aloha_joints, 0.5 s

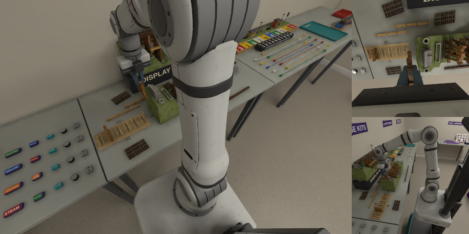R joints -4 8 109 0 63 -2, 499 28 258, 0 0 -100, 10 -99 0, 11. Torso joints 503. Base. Head -27 53. Camera -11 117 676, 53 -27 -80, -45 -89 0
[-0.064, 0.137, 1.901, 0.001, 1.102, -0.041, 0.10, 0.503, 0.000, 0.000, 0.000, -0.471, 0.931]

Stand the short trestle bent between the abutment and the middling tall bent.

[0.132, 0.147, 1.815, 0.001, 1.178, -0.238, 0.07, 0.503, 0.000, 0.000, 0.000, -0.471, 0.931]
